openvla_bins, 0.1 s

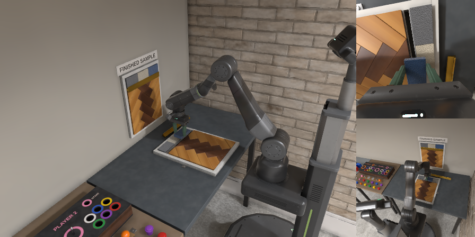R 10 84 1623, 5 88 48, -80 -25 54, 55. Base. Camera 946, -5 -87 -49

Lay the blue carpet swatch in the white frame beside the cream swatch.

130 122 144 128 126 127 115 128 128 128
